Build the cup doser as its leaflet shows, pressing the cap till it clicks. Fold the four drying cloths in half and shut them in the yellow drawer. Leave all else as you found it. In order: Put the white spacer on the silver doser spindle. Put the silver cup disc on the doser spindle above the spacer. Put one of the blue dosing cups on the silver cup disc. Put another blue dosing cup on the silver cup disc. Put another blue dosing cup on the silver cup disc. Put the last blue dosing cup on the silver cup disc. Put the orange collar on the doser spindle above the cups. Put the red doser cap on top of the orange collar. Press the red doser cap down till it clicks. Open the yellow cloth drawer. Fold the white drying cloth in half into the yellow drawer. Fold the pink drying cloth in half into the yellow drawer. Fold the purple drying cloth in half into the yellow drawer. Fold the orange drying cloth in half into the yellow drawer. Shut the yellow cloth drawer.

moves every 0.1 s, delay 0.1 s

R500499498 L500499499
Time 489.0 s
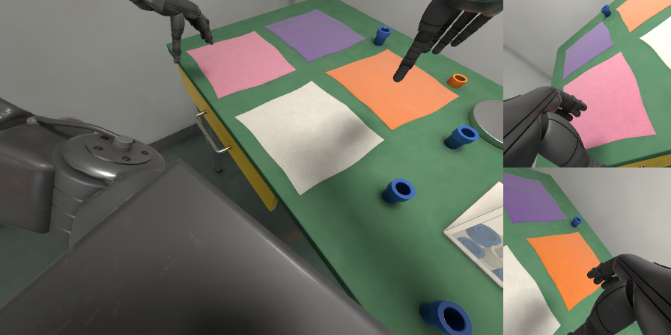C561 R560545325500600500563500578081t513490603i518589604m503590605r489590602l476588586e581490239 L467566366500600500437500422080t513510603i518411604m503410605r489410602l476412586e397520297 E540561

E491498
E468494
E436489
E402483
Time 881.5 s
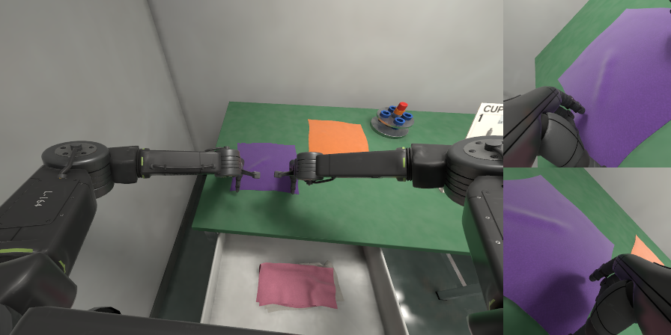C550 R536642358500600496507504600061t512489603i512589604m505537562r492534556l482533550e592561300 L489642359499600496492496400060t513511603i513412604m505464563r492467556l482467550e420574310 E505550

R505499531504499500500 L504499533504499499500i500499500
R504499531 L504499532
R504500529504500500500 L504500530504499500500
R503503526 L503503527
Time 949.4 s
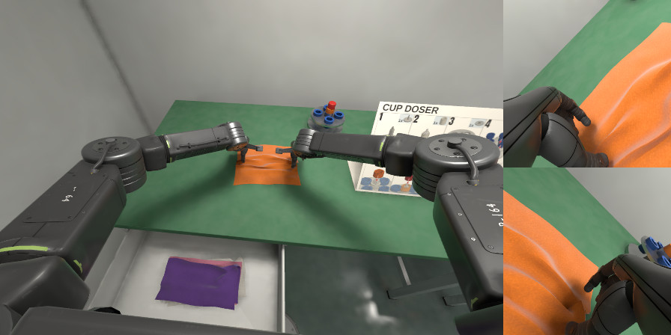C550 R539641379500600499511501599026t513513604i513566605m505537562r492534555l483533550e583564304 L493640384500600499489499401024t513487605i513436605m505463562r492466555l482468550e434574314 E505550

R497499476497499500500t500503500i500495500m500500501r499500500 L497499469497499501500i500502500
R497500471497499500500t501510499i501489498m500500498r500500498l501500498 L496499465497499501500i500505499e483497496
R497499468497499500500t500500501i500501500m500501500r499500500l501500500 L496499463497499500500t501490498i501512498m500500498r500500498l500499499
R496499468496499500500t499497500m500500501r500500501 L496500462496499500500t500499500i500499500m499500500r500500501l500500501
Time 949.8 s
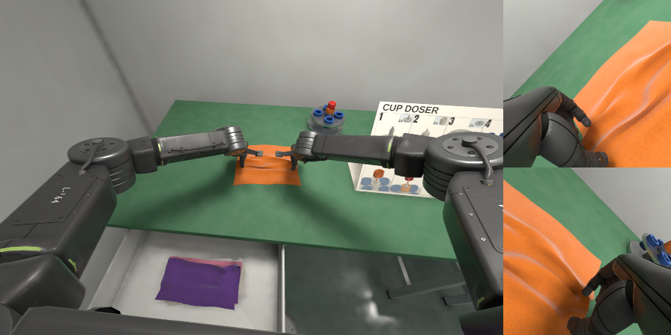C550 R539640372500600496510504599015t513519604i513557605m505536562r491534555l482533549e586562303 L492640375500600496490496401022t513485605i513438605m505463562r492466555l482468550e428574313 E505550

R497500470496499500500i499507501m500500501r500500501 L496501464496499500500m500500501r500500501l500500501
R497501473t500498500 L497502466496499500500i499494501
R498506478498499500500 L498506471
R498511483 L498510476
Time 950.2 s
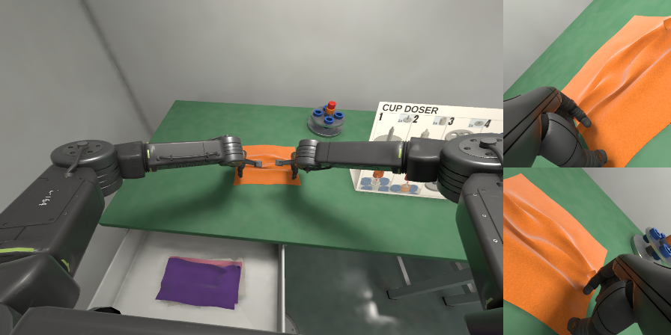C550 R538640363500600493509507599021t512516604i513563605m505536562r492534555l482533550e591561301 L491640364500600493491493401020t513484605i513438605m505464562r492466556l482467550e422574311 E505550

R499513487 L498513482
R499512491 L498512487
R500508494 L499508492
hold
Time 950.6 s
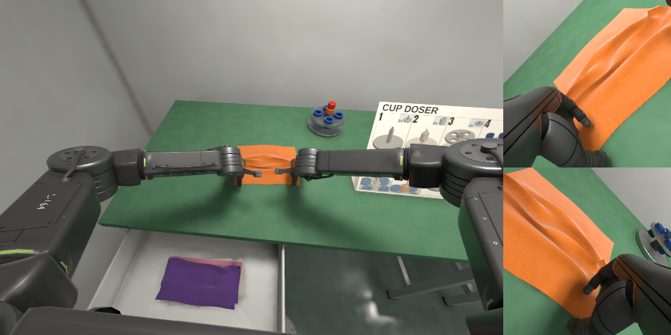C550 R537644358500600492509508599021t513516604i513563605m505536562r492534555l482533550e591563300 L490644357500600491492491401021t513484605i512437605m505464563r492466556l482467550e420577309 E505550

R500501498
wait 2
L500500499
R500501499 L500501499
R500502499 L500502499
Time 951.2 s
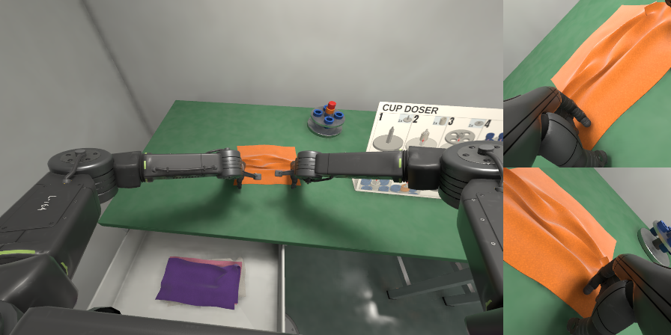C550 R537645357500600491509508599021t513516604i513563605m505536562r492534555l482533550e591564300 L490645356500600491492491401021t513484605i512437605m505464563r492466556l482467550e420577309 E505550

R500503499 L500502498
hold
R500503499 L500501499
hold
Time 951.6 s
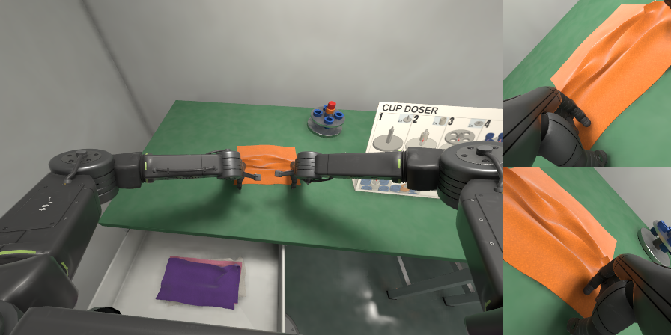C550 R537646358500600492509508599021t513516604i513563605m505536562r492534555l482533550e591564301 L490645356500600491492491401021t513484605i512436605m505464563r492466556l482467550e420578309 E505550

R500502499 L500502499
hold
hold
Li501501500
hold
Li501502500
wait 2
R500502497 L500501498
R500502495 L499501496
R499502491 L499502493
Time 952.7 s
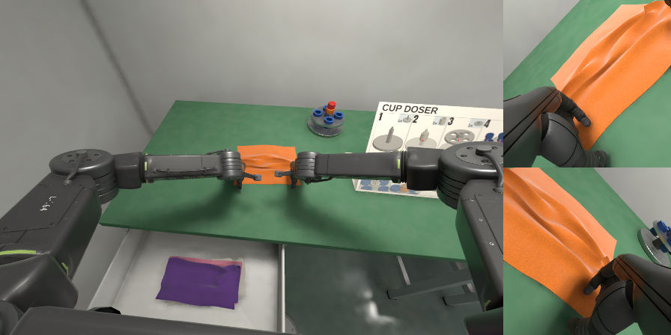C550 R537646358500600492509508599021t513516604i512563605m505536562r492534555l482533550e591564301 L490646356500600492492492401021t513484605i513437605m505463563r492466556l482467550e420578309 E505550

R499502488 L499501490
R499501484 L498501487i500504500
R499501481 L498501484i500506500
R498501479i501492500 L498501483i500507499
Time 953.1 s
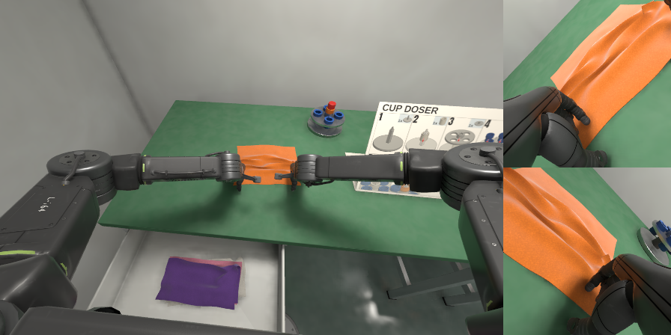C550 R537645355500600493509507599024t513516604i512569605m505536562r492534555l482533550e593564300 L490645354500600492492492401023t513484605i513433606m505463563r492466556l482467550e419578308 E505550

R498501478i501491500 L498501482i501508499
R498501479i501491500 L498500482i501507499
R498501479i501492500 L498500483
R498501479 L499500483
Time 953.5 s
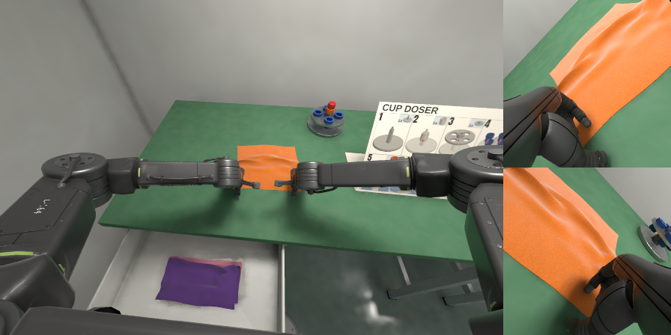C550 R536645349500600492509508599022t513516605i512564606m505536562r492534555l482533550e595564298 L489646349500600492492492401020t513484605i513439605m505463563r492466556l482467550e417579307 E505550

R498501479i501494499 L498500484
R499501479 L498500484i500501500
R499501479 L498500483
R498500479 L498500483i499500500
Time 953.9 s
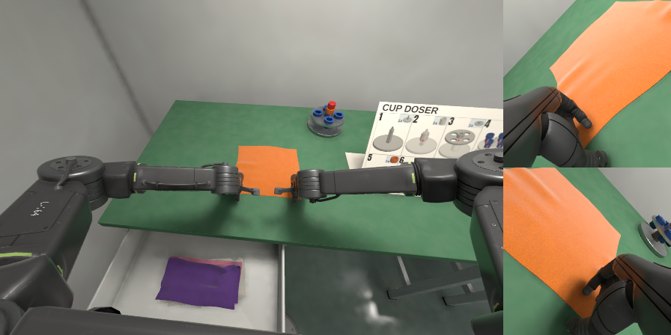C550 R536646342500600492509508599020t513516605i513560605m505536562r492534555l482533550e597565297 L489646344500600491491491401020t513484605i513440605m505463563r492466556l482467550e415580306 E505550

R498500480i500498500 L498501483
R498500481i500499500 L498501484i500500501
R499501482 L498501485i501501500
R499501484i500500499 L498501487
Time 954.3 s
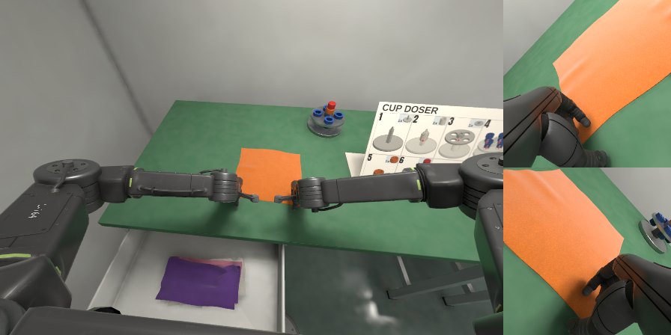C550 R535646336500600492509508599020t513516605i513560605m505536562r492534555l482533550e598565296 L488645339500600492491492401022t513484605i512436606m505463563r492466556l482467550e414580305 E505550

R499501486 L499501489i501506499
R499501490499500500500 L499501492i501506500
Ri500498500 Li501506500
hold
